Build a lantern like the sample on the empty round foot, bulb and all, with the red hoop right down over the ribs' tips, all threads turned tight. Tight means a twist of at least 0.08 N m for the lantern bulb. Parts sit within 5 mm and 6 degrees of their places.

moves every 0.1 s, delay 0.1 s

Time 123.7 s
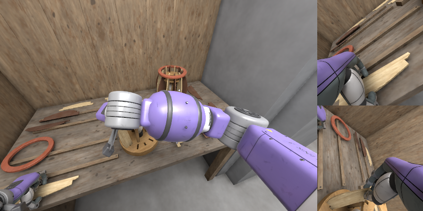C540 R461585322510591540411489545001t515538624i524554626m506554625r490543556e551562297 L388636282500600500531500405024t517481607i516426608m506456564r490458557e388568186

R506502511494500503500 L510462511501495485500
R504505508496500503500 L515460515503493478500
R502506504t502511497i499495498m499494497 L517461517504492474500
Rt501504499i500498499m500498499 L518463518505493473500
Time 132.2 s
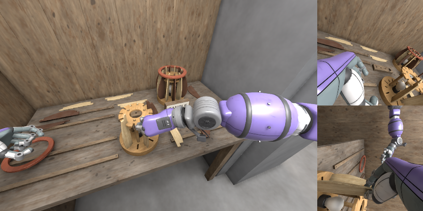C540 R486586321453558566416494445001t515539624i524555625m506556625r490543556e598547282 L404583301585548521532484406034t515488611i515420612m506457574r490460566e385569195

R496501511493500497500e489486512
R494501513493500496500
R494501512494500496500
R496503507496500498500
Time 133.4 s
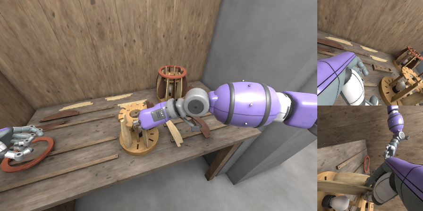C540 R483588327457568559416493446008t514536625i524558626m506559625r490543556e591543288 L404583301585548520532484406034t515488611i515420612m506457574r490460566e385569195

Ri500503500r500499505
Rr500499506
Rr500499505
Rr500499504
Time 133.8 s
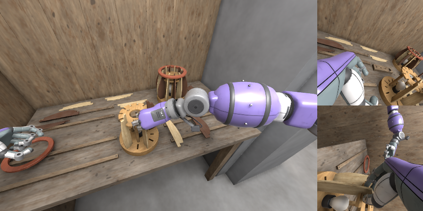C540 R483588327457568559416493446016t514531625i524562626m506562625r490541561e591543288 L404583301585548521532484406034t515488611i515420612m506457574r490460566e385569195

hold
R500499500r500500501
R501497499r500500501
R504490495
R506483490
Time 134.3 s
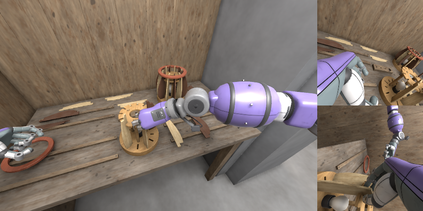C540 R483588326457568559416493446016t514531625i524562626m506562625r490540566e592543288 L404583301585548521532484406034t515488611i515420612m506457574r490460566e385569195

R507478488e510485494
R508475487501499500500e511484492
R515478488506498499500e516487487
R522484492510497498500
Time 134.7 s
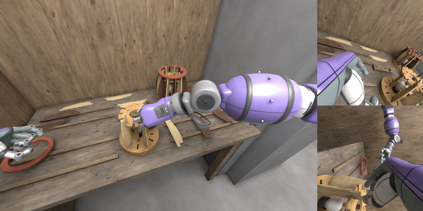C540 R486579322456568559416494446016t514531625i524562626m506562625r490540566e596537285 L404583301585548521532484406034t515488611i515420612m506457574r490460566e385569195

R523491496509498498500
R519496499506499500500
R510501500
hold
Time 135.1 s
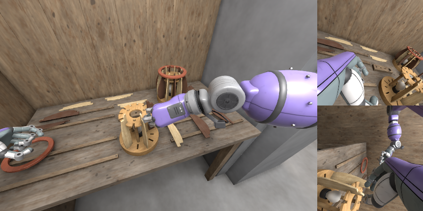C540 R495574320456561566418502443016t514531625i524562626m506562625r490540566e604536277 L404583301585548521532484406034t515488611i515420612m506457574r490460566e385569195

hold
R500500500
B501501499
B507503495
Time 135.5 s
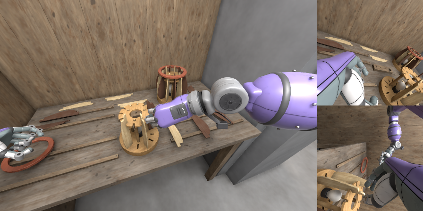C540 R496574320455560566418502443016t514531625i524562626m506562625r490540566e605536277 L404583301585548521532484406034t515488611i515420612m506457574r490460566e385569195

B519507486
B532512476
B543516468
B551518463
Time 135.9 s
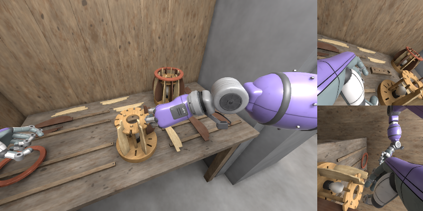C540 R496574320455560566418502443016t514531625i524562626m506562625r490540566e605536276 L404583301585548521532484406034t515488611i515420612m506457574r490460566e386569192

R499501502500500500500 B555519460
B555520459
B553519460
B547517465
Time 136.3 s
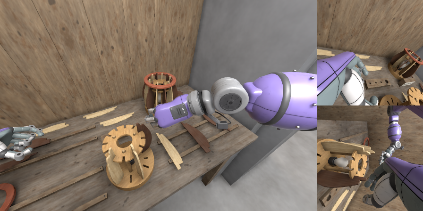C540 R496574320455560566418502443016t514531625i524562626m506562625r490540566e605536275 L404583301585548520532484406034t515488611i515420612m506457574r490460566e386569191

B539514471
B526509481
B513505490
hold
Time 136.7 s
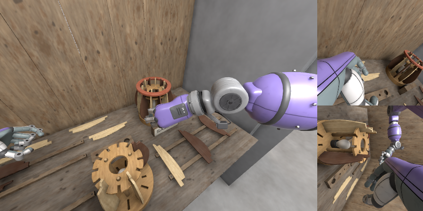C540 R496574319456560566418502443016t514531625i524562626m506562625r490540566e605536275 L404584301585548520531484406034t515488611i515420612m506457574r490460566e385569193

hold
hold
hold
hold
